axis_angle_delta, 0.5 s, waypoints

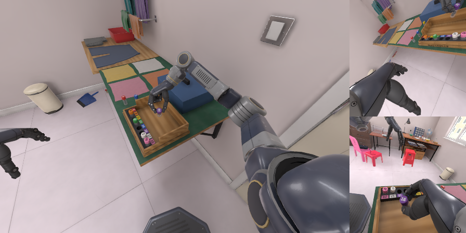R 537 -87 153, -34 15 -93, 29 96 5, 19, tips 14 29 125, 24 63 126, 6 63 125, -10 42 60, -21 40 54. L 420 339 193, 0 -1 -100, -96 29 0, 96, tips 15 12 123, 21 -106 124, 4 -106 125, -13 -107 122, -28 -104 102. Base. Camera 110 -24 555, 66 -21 -72, -31 -95 0

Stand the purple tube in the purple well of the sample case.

right position: -1.2 9.0 -1.1; rotation: 0.28 0.82 -0.50 28.0; gripper: 0.5; thumb: 0.2 0.5 -0.1; index: -0.1 -0.4 -0.1; middle: 0.0 0.0 0.0; ring: 0.0 0.0 0.0; little: 0.0 0.0 0.0
